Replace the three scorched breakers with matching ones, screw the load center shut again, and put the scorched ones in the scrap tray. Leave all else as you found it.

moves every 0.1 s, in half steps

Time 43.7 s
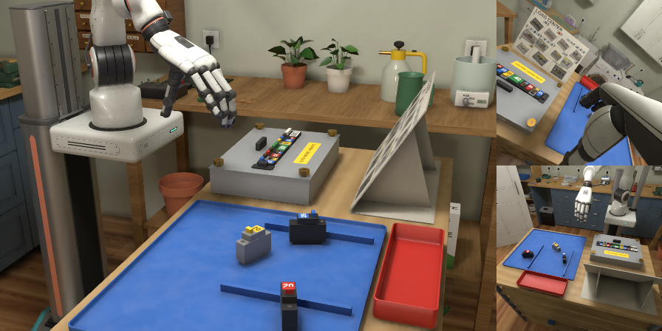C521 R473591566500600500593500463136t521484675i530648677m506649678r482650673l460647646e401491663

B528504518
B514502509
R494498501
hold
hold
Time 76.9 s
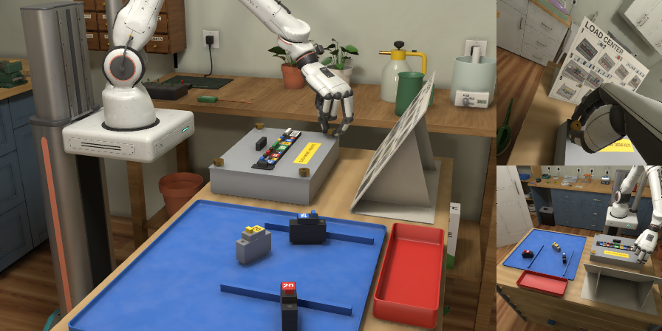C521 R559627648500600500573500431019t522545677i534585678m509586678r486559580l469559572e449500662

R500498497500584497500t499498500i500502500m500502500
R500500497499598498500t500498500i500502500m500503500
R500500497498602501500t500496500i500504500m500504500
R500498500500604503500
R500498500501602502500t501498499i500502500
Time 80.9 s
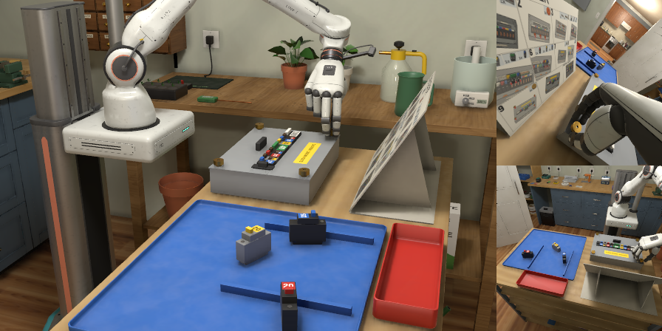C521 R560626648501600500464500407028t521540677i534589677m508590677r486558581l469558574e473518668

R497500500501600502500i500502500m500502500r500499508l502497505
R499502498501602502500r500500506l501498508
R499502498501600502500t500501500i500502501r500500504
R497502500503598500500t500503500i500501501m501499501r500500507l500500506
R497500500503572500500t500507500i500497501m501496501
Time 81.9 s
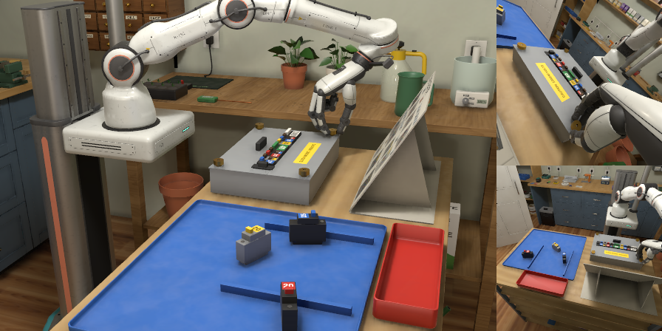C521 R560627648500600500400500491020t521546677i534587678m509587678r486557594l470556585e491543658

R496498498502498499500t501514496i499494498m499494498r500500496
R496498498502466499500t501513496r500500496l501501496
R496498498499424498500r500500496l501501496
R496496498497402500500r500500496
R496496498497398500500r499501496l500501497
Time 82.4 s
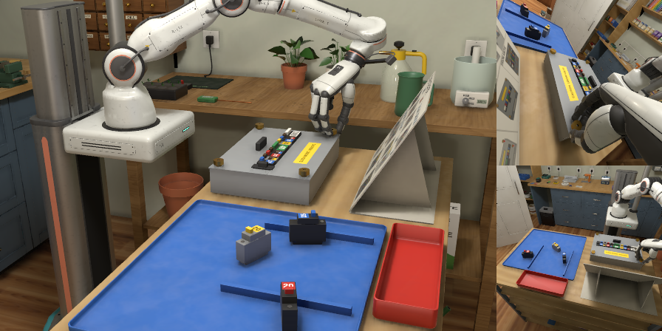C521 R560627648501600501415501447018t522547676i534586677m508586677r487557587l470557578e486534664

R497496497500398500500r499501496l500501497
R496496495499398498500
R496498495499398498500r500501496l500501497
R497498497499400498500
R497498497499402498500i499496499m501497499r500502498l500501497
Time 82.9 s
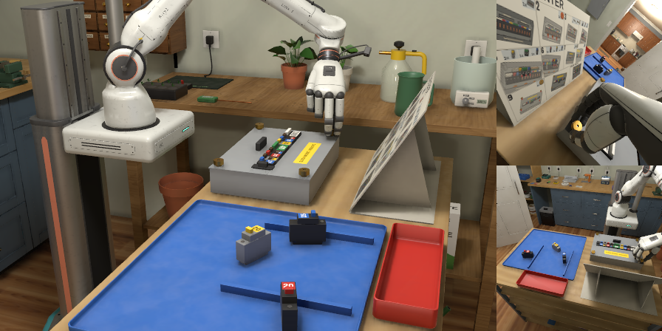C521 R560627649500600501495501400018t522546677i534585677m508585677r486558581l469558574e467512668

R497498497497402497500
R496498495497402497500t500514496m500498499r499502499
R497498497500404497500t500513497
R497498497500428497500t500506499i500498500m500499500
R497498497500468497500t500499500i500500499m501500500r501499500
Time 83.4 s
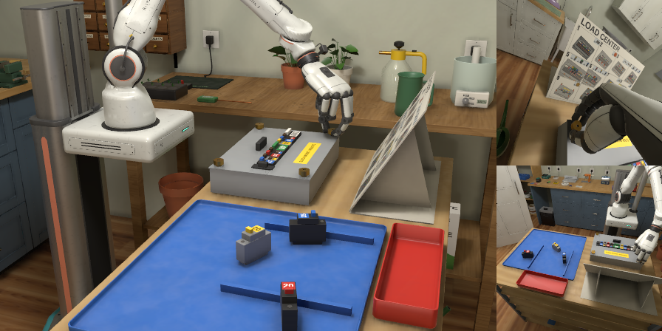C521 R560627649500600499572500431018t522546677i533586678m509585677r486560580l469559572e450501662

R499498496502518499500i500501500m500501500
R499498496502564499500t500498500i500502500m500502500
R500498497499590498500t500499500i500502500m500503500
R500498500499600498500t500498500i500503500m500504500
R500500500500602500500
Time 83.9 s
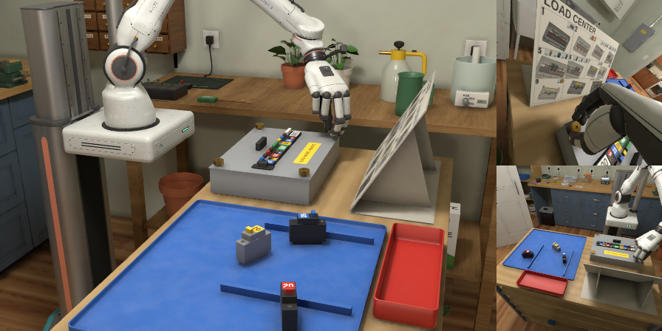C521 R560626648501600500524500403025t521542677i534588677m509589677r487559580l469559572e459506666

R500500500500600503500t500498499m500501500
R498500501500600503500
R497500500500600503500m500501500r499499503l500499502
R499500498501600502500t500501500i500501500l501496504
R499502498501600502500i500502500m500502500r499499508l501498507
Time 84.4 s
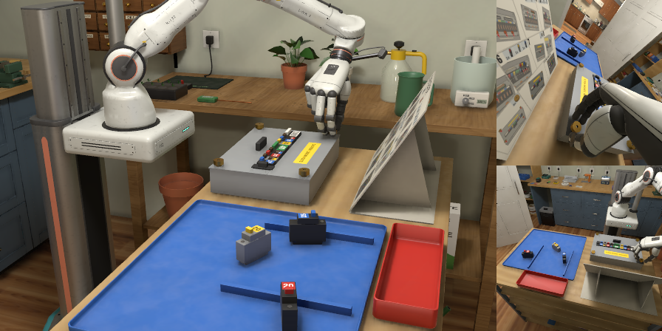C521 R560626648501600499443500418029t521540676i534590677m509590677r486558582l469558573e480526667

R499502498501600502500r500499505l501499504
R499502498503600500500l500500503
R499500498503580500500t500504500i500496500m500496500r500500507l501499506
R496500498503546500500i500492500
R497498500503518500500t500504500i500497500m500496500r500500505
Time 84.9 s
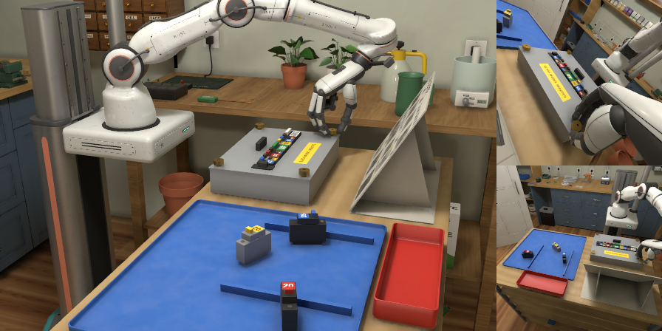C521 R560627648500600499401500488023t521544676i534588678m509589677r486557593l470555583e490542659

R497498500t500503500i500496500m500496500
R499498498502500499500t500498500i500502500m500496500
Rt500501500i500499500m500501500
Rt500505499i499498499m500499499r500500498l500501499
R496500498500478500500t501511497i499495498m500497498r500500496l501500496
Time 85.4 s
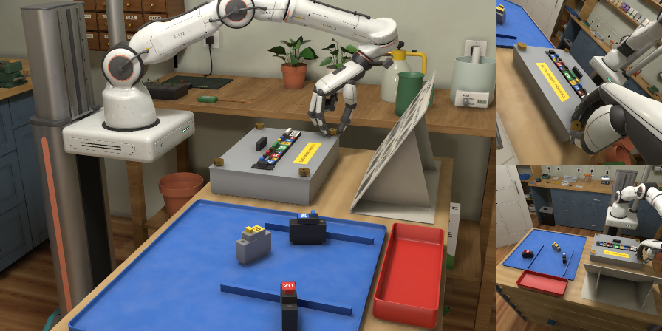C521 R560627648500600500400500490022t521545676i534588678m509587678r486557594l470555584e490543658

R496500498500436500500t501507498i499496499r500500496
R496498498500408500500t501507498i499496499r500500496l501501496
R496496498499400498500t500508498i499496499m500497499r500500496l501501496
R496496498499400498500t499510498i499495499r500500496
R496496498497398500500r500501496l500501497
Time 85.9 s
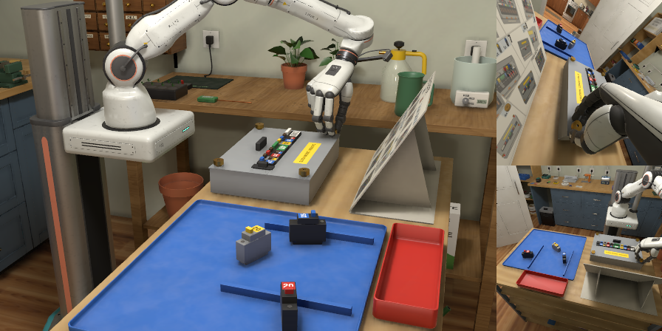C521 R560627648501600501437501423018t522547676i533586677m509585677r486557587l471556578e480526667

R497498497497398500500t500511497m500497499r500501496l500501497
R497498497499398498500r500501496l500501497
R496498495499398498500r499501496l500501497
R496498495499402498500
R497498497499404498500
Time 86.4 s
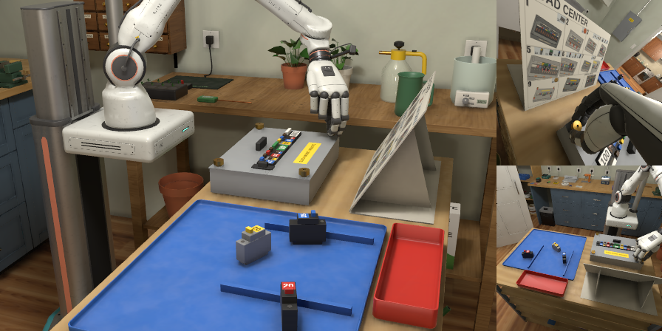C521 R560627649499600501527501404017t522546676i533585678m509585677r486558581l470558573e460507666

R497498497500404497500r500502499l500501499
R496498495500420497500t500507498i500498499m500499499r500501499
R496498495500456497500t500501500i500499500m500499500r500499500l500500501
R499498496500502497500t499499500i500501500m500501500r500499501l500499501
R499498496500552497500t499498500m500502500
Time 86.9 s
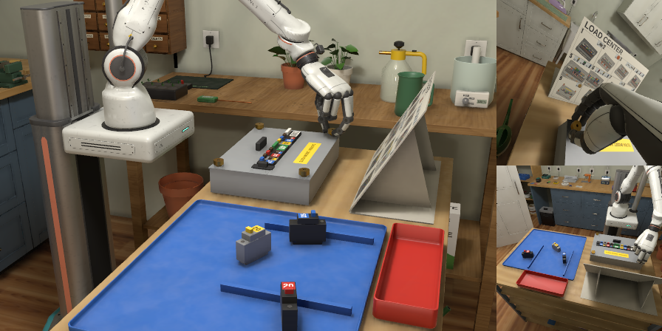C521 R560627648500600500572500431019t523545677i533586678m509585677r486558581l469559573e449501662

R500498497500586497500t499498500i500502500m500503500
R500500500500598500500t500498500i500503500m500503500l501500500
R500500500498600501500m500503500
R499500498500600503500
R497500500500600503500i500502500r500499503l500499502
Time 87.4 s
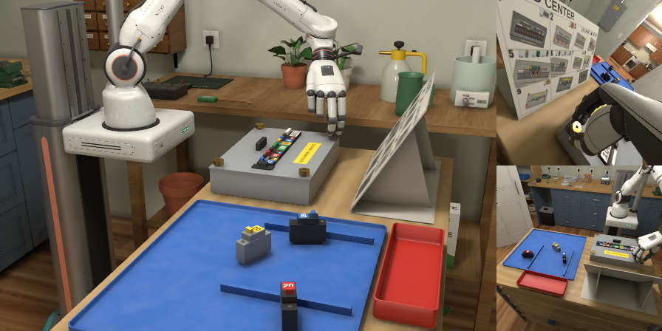C521 R560626648502600500492500400027t522542677i533589678m509589677r486558581l469558574e466512668

R497500500500600503500
R499500498501600502500
R499502498501600502500m500502501r500499503l501500502
R497502500501600502500i500501500l501500502
R497502500503600500500r500500503l502497505
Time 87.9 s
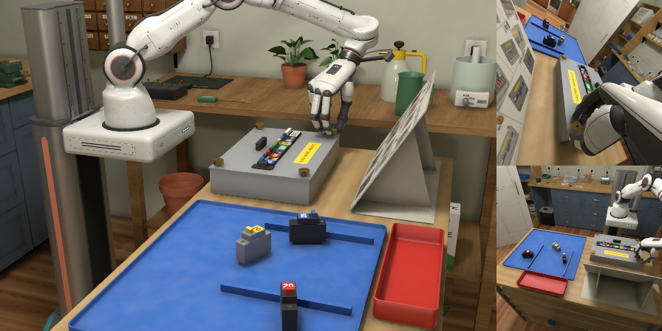C521 R560626648501600499415500447028t522541677i533591678m509591677r486556586l469557577e485533664

R499500498503588500500t500504500i500497500m500497500r500501508l501498508
R499500498503556500500t500505500i500496500m500496500
R497500500503526500500t500505500i500496500m500496500
R497498500503508500500t499504500i500496500m500496500
Rt499500500i500496500m500496500
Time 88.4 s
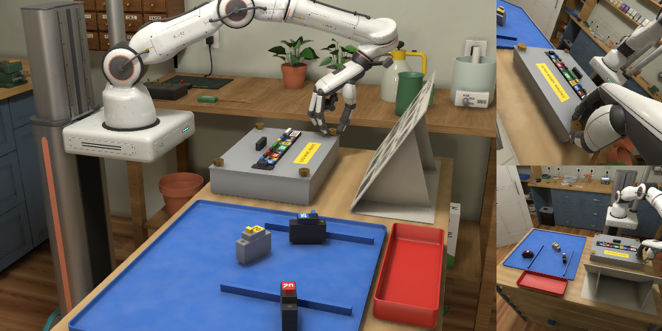C521 R560627648500600499400500490020t522546677i533587678m509587678r486557594l470555585e491543658

R497500500502500499500t500501499i501500500m500501500
R497498500t501506498i500499499m500499499r500500498l500500498
Rt501511497i499497498m500497498r500500496l501500496
R497498497500488500500t501509498i499497499
R496498498500450500500r500500496l501501496
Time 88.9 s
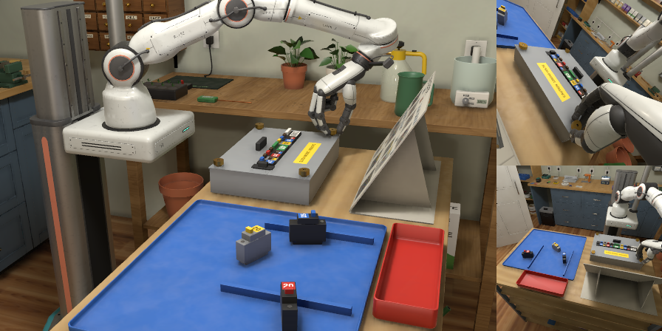C521 R560627648500600500401500487017t522548676i534586677m509586677r486557590l470555582e490542659

R496498498500414500500r499500496l501501496
R496496498500400500500t501508498i499497499r499500496
R496498498499398498500t500509498i499496499m500496499r500501496l500501497
R496498495499398498500t500511497r500501496l500501497
R496496495497398500500t501511497r500501496l500501497
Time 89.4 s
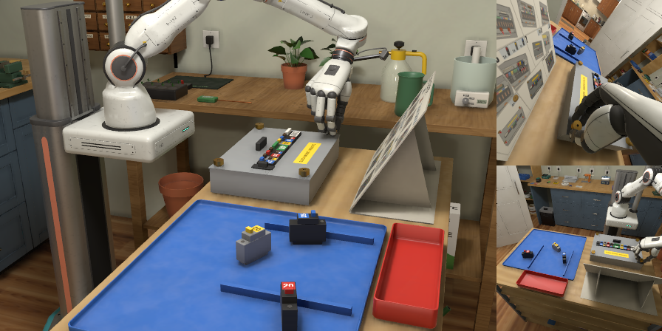C521 R560627648500600501449501414017t522547676i533585677m509585677r486558584l470557576e477522667

R497498497497400500500r500501496l500501497
R497498497499400498500
R496498495499402498500r499502498l500501498
R496498495499404496500
R499500496500406497500
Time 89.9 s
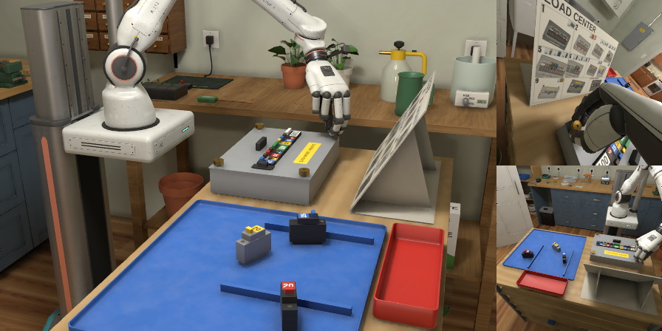C521 R560627649500600500540500408017t522547676i533585677m509585677r486559580l469559573e456505665

R499500496500412497500t500509497i500498499m500498499r500501499
R499498496500446497500t500503499i500499500m500499500
R499498496500482497500t500499500i500501500m500501500r500499500
Rt500498500i500501500m500501500
R500500497502508499500t499498500i500502500m500502500
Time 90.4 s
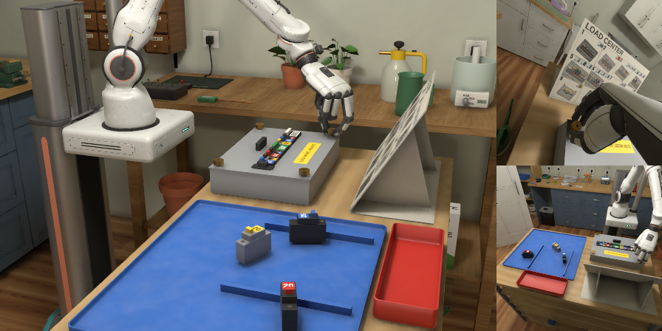C521 R560627648500600500575500434020t523545676i533586677m509585677r486559580l469559572e449500662

R500498497502542499500t500498500i500503500m500503500
R499498498500578500500t500495500i500506500m500507500r500500502l500499502
R500498500497594500500t499493500i500507500m500508500r500497504
R500498500498600501500t499493500m500507501r500499508l501498507
R499498498498600501500t499497500i500503501r500499506l501499505
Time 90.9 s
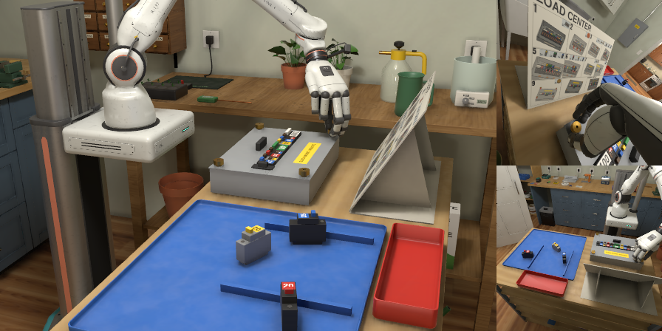C521 R560626648501600500517500402036t522537677i533594677m509594677r486557584l469557576e461508667

R497500500500600503500r500500504
R498502501501600502500t500501500r500500503l500500502
R497502500501602502500r500500503l500500502
R497500500501600502500r500500503l500500502
R497500500501600502500r500500503l500500502
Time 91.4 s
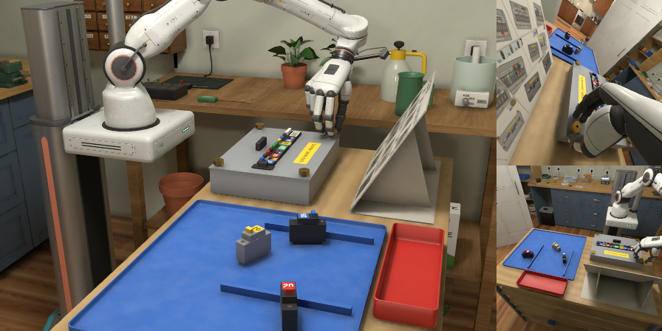C521 R560626648502600499431500428037t521537677i534595678m509596678r486557591l469557581e481527667

R499500498503600500500r500500503l501500502
R499502498504598502500t500502500i500497500m500498500l501499503
R499500498504566502500t500508500i500491500m500492500
R497500500503528500500t500512500i500489500m500488500
R496498501502510499500i500494500m500494500
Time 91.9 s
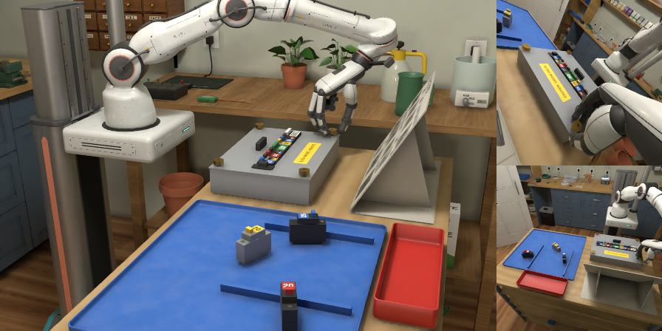C521 R560627648500600499401500486028t521541677i534590679m509591678r486557594l470556584e490542659

R497498500502506499500t500504500i500496500m500495500
R499500498503504500500t500501499i500497499m500498499
Rt501505498i499494498m500496498r500501497l500500498
Rt501510496i499493497m500494497r500500496l501501496
Rt501512497r500500496
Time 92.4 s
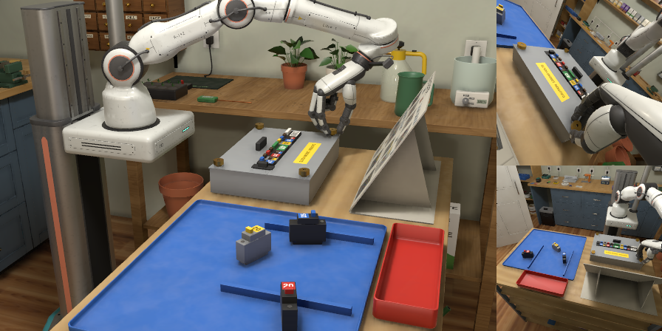C521 R560627648500600500400500490017t521547676i534585678m509586678r486557591l470556582e491543658

Ri499493498m500494498r500500496l501501496
R497496497499494498500r500500496l501501497
R496494498499482498500r500500496l501501497
R496494498500448500500r500501496l500501497
R497494497500416500500
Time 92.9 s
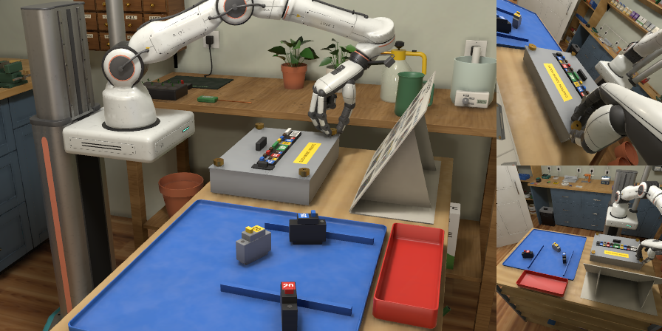C521 R560627648500600501404500472016t521547676i534584678m509585678r486557585l470558577e489539661

R497494497499400498500t502511497r499501496l500501497
R497494497499394498500
R497494497497396500500r499501497l500501497
R499494498497396500500
R499496498499400498500t503512497r500502498
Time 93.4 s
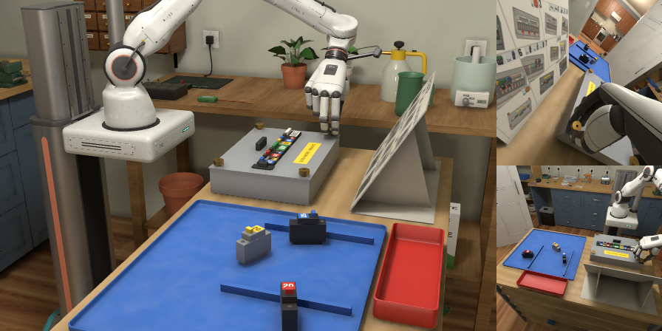C521 R560626648500600501470501405016t521546676i534583678m509585678r486559581l469559573e472517668

R497496497499402498500
R497496497497404497500
R497496497500404497500m500496498r500502499
R497496497500406497500
R499498498500406497500
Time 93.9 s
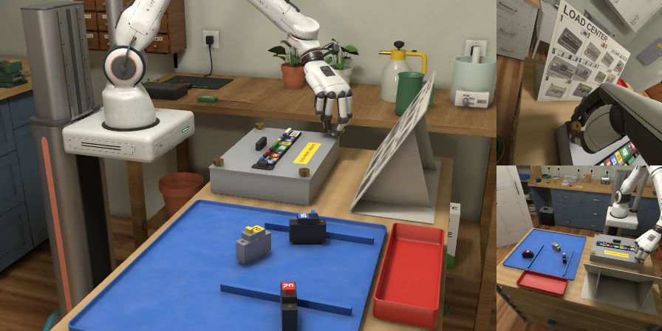C521 R560626648499600500551501414016t522546677i534583678m509584678r486561580l469559572e452502664

R499492498502426496500
R497484497503462497500
R497478497
R500476497
R500480497
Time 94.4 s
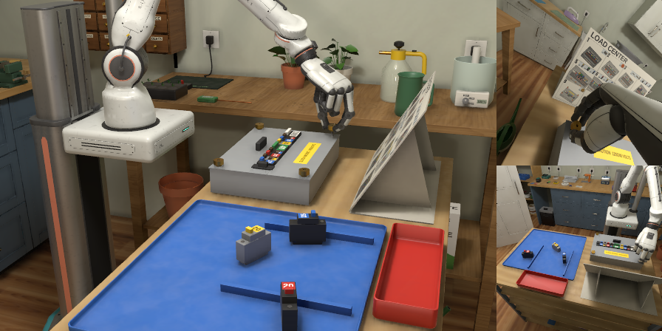C521 R559623648500600500583500444016t522546676i534584678m509585678r486561579l469559572e445498660

hold
hold
hold
R493478495499502498500
R486462486499504498500
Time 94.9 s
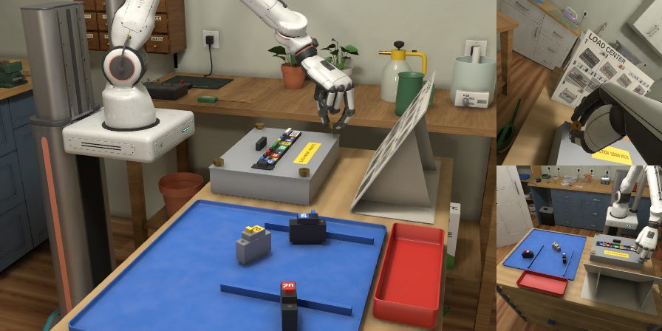C521 R560622648500600500582500443016t522546676i534584678m509585678r486561579l469559572e443498660

R467466460500512500500
R445484434501522502500
R432494419501526502500
R428496414500528500500
R427498413500528500500
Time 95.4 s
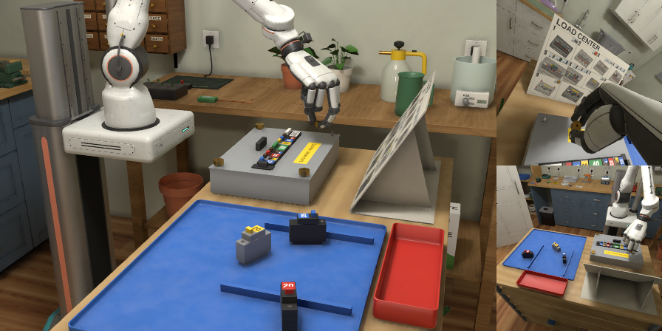C521 R548616633501600501572500430016t522547676i534584678m509585678r486561579l469559572e432494658

R427500413498528501500
R428500414498528501500
R427500413498530501500
R427498413498530501500
R428500414497528503500
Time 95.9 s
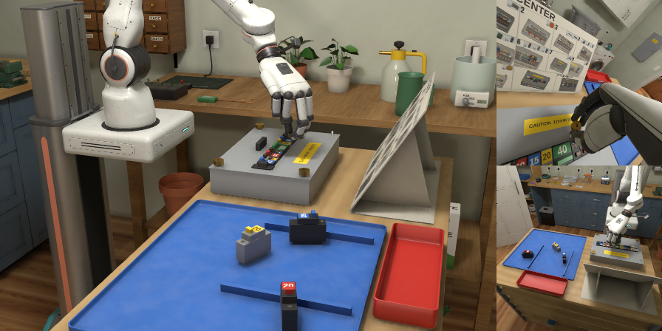C521 R526616607502600501548500413016t522547676i534584678m509585678r486561579l469559572e423492656

R428500414497528503500
R427500413498530501500
R427498413498530501500
R428500414497528503500
R428500414497528503500
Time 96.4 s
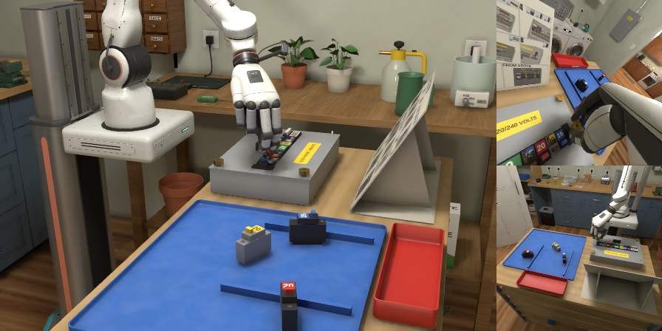C521 R507616584501600501524501403016t522547676i534584678m509585678r486561579l469559572e419492655

R428500414497528503500
R430498413498530501500
R430500413498530501500
R432514419497528503500
R441532429497524503500
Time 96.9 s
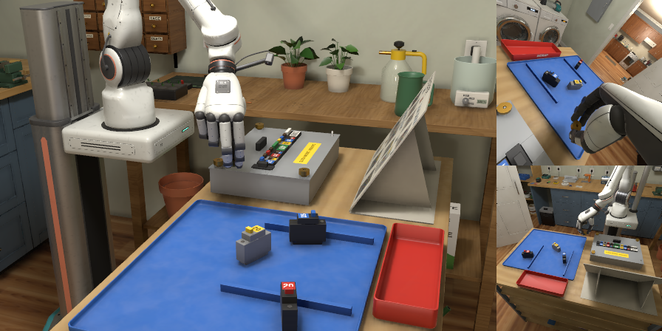C521 R488617560502600501498502400016t522547676i534584678m509585678r486561579l469559572e421493650

R459558451497516503500
R478578474497508503500
R492588491
R499584498496502501500
R500568503
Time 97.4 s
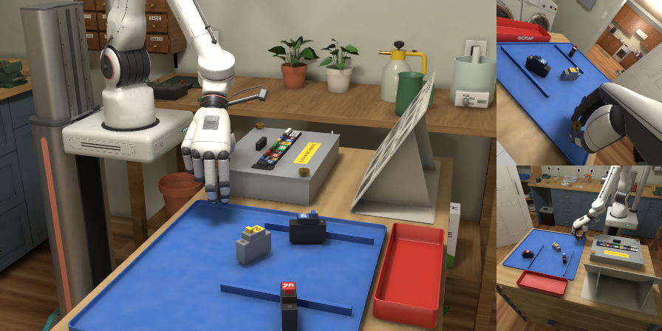C521 R482635553500600501490501401016t522547676i534584678m509585678r486561579l469559572e432497637

R500546503t502510497i499496499m500497499
R500530503t501503499i500499499m500499499
R501520502t500499500i500501500m500501500
R500510500t500498500i500501500m500501500
R498506501500498500500t500498500i500502500m500502500
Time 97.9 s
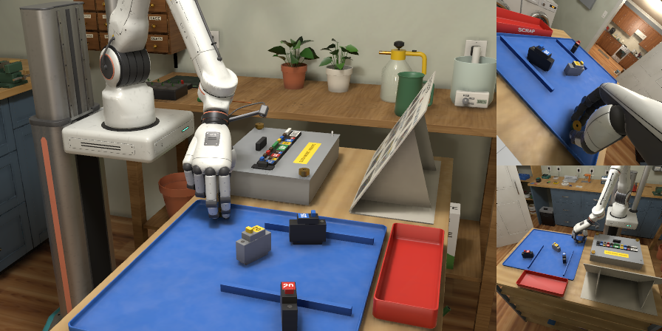C521 R483645553501600500489500401019t521546676i534585678m509586678r486561579l469559572e436500633

Rt501497500i500503500m500502500
Rt500493500i500508500m500506500r500499502l500499502
Rt500487501i500514501m500512500r500500505
Rt500486501i500515500m500513500r500499506l501497507
Rt500487501i499513500m500510500r500495507l501498504
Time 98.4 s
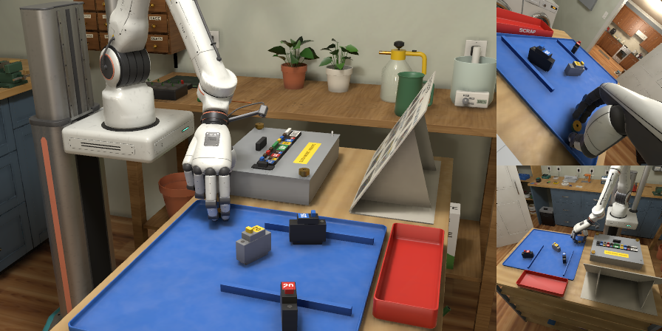C521 R483645553501600500490500400038t521537676i534596678m509598678r486561584l469558575e436500633

R498502501t500490501i499509500m500502500r500496506l502497505
R497486503t500496501i499503501r500498508l501499507
R497462503t500501501i500498501m500496501
R500432503t500503500m500497500
R500416503t500504500i501494500m500498500
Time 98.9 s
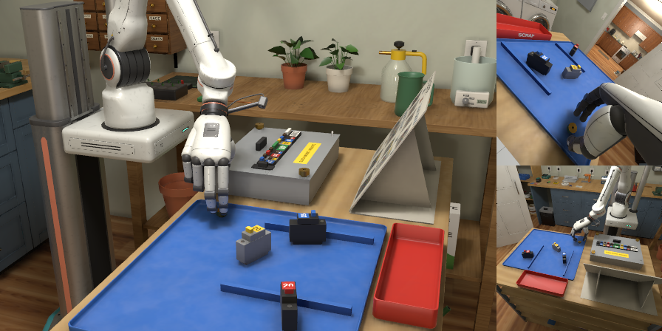C521 R482637553501600500490500400045t521533677i533601678m509598678r486557594l470555585e431497637

R498408501t500506499i500498499m500498499r500500499l500500499
R501412507503504500500t500510498i500496499m500496499r500500496l500501497
R510430534503518500500t500500499i500499500m500500501r499500500l500501500
R523452565501532502500t500497501m500501501r500500501l500500501
R530474589501542502500
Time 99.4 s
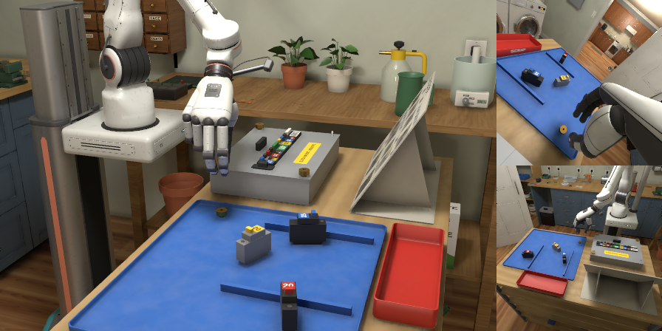C521 R484617560501600499477500403038t521538676i534598678m509596678r486557593l470556584e422493649

R533492602501548502500t500498501
R534502607501552502500
R536502605504552502500
R536502605506552501500
R533502605506550501500
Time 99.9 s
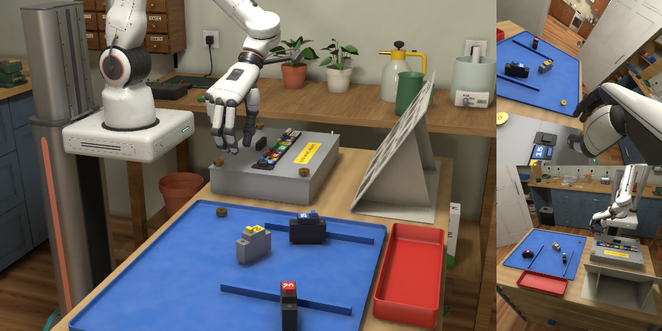C521 R494616588501600498435499424040t521536677i534598678m509597678r486557594l470555585e431494651

R533502605506550501500
R534500607506552501500
R534500607506552501500
R533502608504552499500
R533502608504552499500
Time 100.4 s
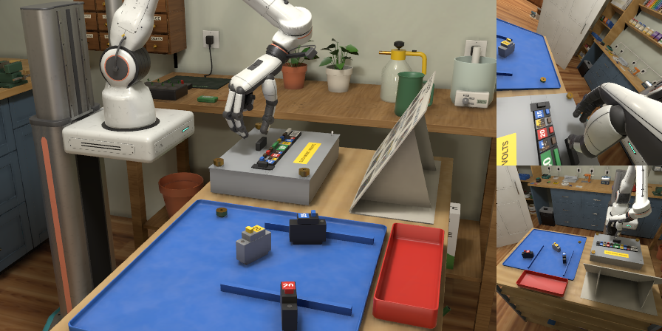C521 R503616617500600498407500464040t521536677i534597678m509597678r486557594l470555585e445499653

R530500608504552499500
R523500609504552499500
R514500611504552499500
R504500611506552498500
R496498610506552498500
